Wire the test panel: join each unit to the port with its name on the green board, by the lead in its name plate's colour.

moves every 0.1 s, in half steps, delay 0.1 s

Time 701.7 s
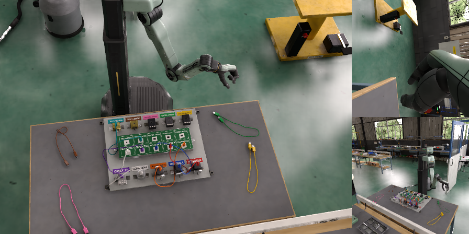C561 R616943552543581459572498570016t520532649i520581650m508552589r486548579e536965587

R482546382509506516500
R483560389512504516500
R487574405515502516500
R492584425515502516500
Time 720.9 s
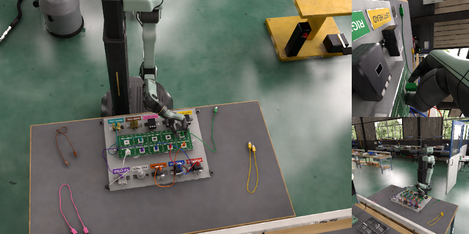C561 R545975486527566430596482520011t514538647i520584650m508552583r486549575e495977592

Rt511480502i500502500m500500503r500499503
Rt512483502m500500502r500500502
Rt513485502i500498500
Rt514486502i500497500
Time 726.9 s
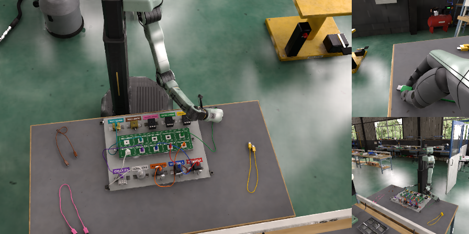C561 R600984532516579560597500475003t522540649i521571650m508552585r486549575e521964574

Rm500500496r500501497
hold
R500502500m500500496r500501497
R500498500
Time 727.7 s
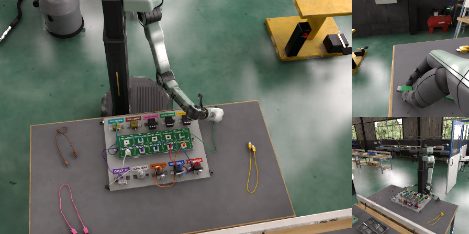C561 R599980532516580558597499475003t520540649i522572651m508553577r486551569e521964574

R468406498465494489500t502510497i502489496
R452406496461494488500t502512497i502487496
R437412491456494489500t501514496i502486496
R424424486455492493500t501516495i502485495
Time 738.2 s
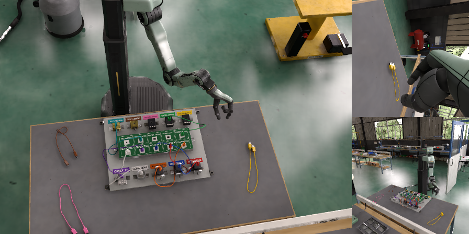C561 R601940498509569428599500512015t519532649i520580650m508553590r486548580e533960576

R614538467497502497500
R608546469497502500500
R597556472497502500500
R588566474496502498500
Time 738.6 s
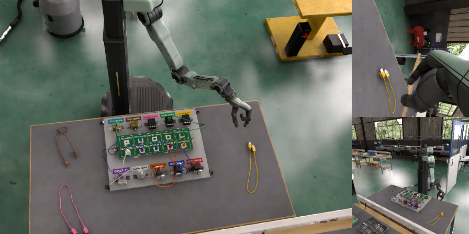C561 R630947490505568427600501508015t519532649i520580650m508553590r486548580e545952575

R576578478497502497500
R561590481497502497500
R540586487499502499500
R520566492
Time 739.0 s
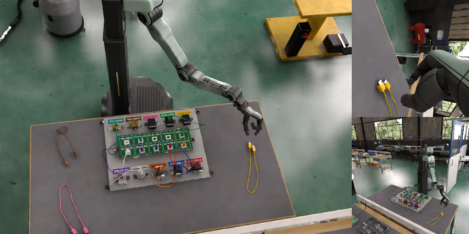C561 R648963485503567426600500505015t519532649i520580650m508553590r486548580e553946575

R506540495499500499500
R499518499
hold
hold
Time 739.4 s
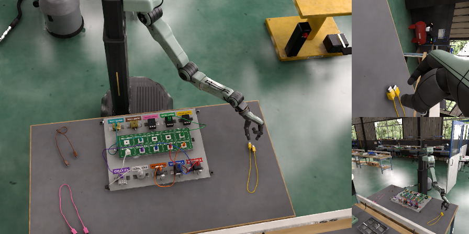C561 R651972484503567426600500504015t519532649i520580650m508553590r486548580e553945575

hold
hold
hold
R499500499
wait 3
R497506497
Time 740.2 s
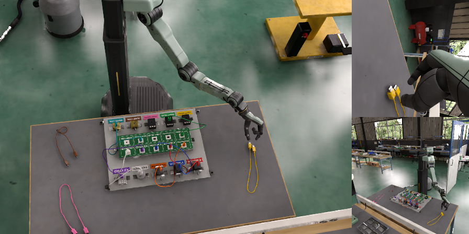C561 R651973483503567426600500504015t519532649i520580650m508553590r486548580e553945575

R496512493499502501500
R496522487499506501500
R495530483500508500500
R495532480500508500500
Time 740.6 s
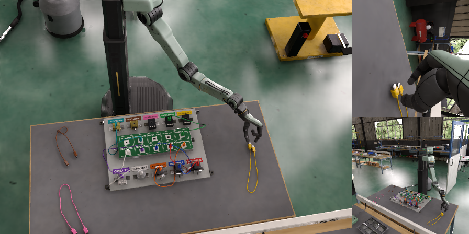C561 R650976481501567425600500501015t519532649i520580650m508553590r486548580e553945575

R495530480500506500500
R496524484500504500500
R497518491
R497516494500502500500
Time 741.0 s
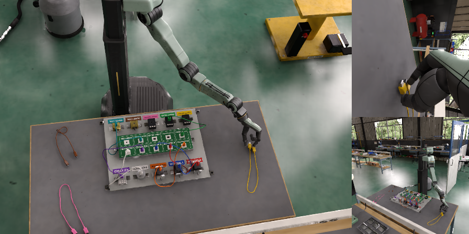C561 R649981477498567425600500497015t519532649i520579650m508553590r486548580e554943573

R497518497
R499518499
hold
hold
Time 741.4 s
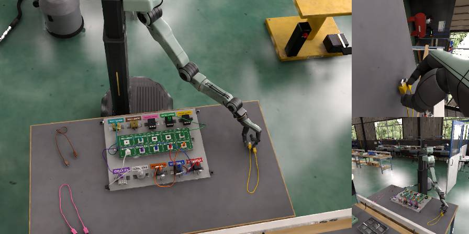C561 R649982477498566425600498496015t519532649i520579650m508553590r486548580e554943573

Rt500502500
Rt500505500i500497500
Rt500506500
Rt500505500i500497500
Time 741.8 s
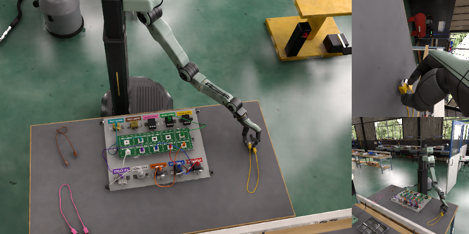C561 R649982477498566425600498496012t519534649i520579650m508553590r486548580e554943573

Rt500504500i500496500
Rt500504500
Rt500504500i501496500
Rt500504500i501495500
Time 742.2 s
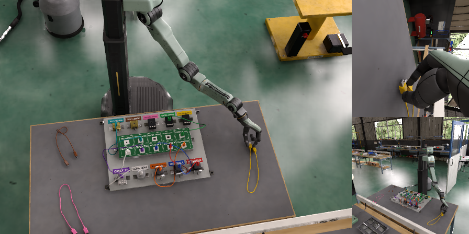C561 R649982477499566425600498497005t520541649i521577650m508552589r486548580e554943573

Rt500504500i501494500
Rt500504500i501494500
Rt500505500
Rt500502499i501495499r500500499
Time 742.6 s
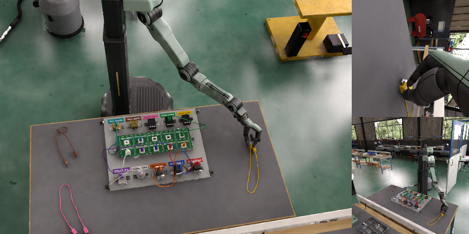C561 R649982477499566425600498497000t519544649i521574651m508552589r486548580e554943573

Ri501495498m500500497r500501497
Rt501504499i501493498m500500496r500500497
Rr500500497
Rm500500497r500500497
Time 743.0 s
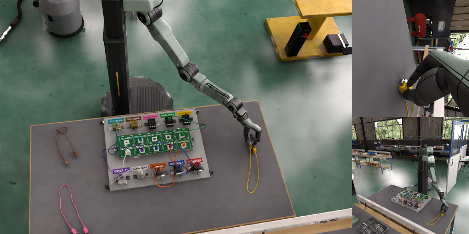C561 R649982477498566425600498497000t519545649i521572650m508553586r486548577e554943573

hold
hold
R499514499506504503500
R500512500513508502500
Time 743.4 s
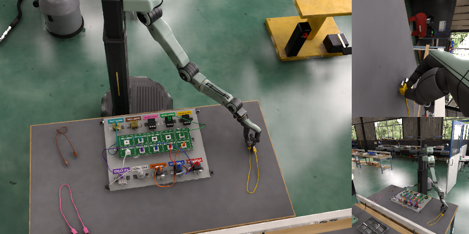C561 R648982476497566425600499496000t516548648i522569650m508553584r486549575e554942573

R501510499521516499500
R502508496527522497500
R502508496530524497500
R500508497531526495500
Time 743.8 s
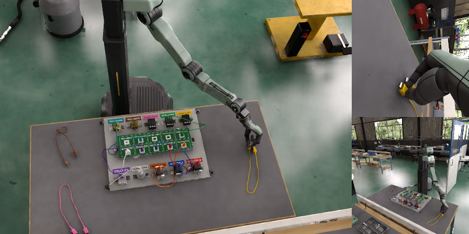C561 R649982476490577437598499483000t515548648i522569650m508553584r486549575e558935570

R500508497530526494500
R500510497529524492500
R499510499526520492500
R499510499520516492500
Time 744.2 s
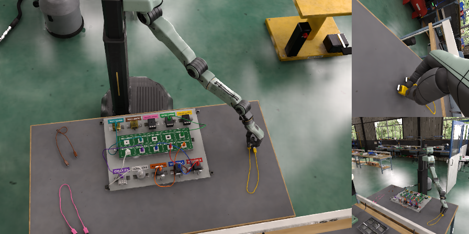C561 R649982476484589457594499465000t514549648i522568650m508553584r486549575e563920564

R497512500516514493500
R497512503
hold
hold
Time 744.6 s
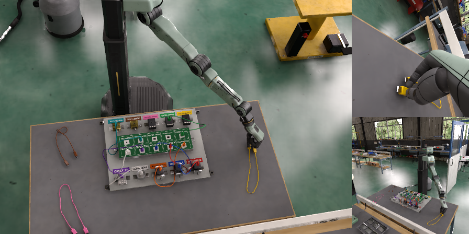C561 R649982475485593466591499458000t514549648i522569650m508553584r486549575e566907560

R497514506504502502500
hold
hold
R497514506504502499500
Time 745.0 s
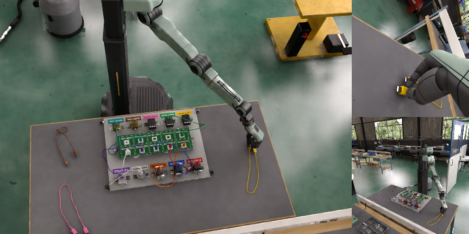C561 R649982476485593466590499457000t514550647i522569650m508553584r486549575e566906559

hold
hold
R496514507506502500500e502480496
hold
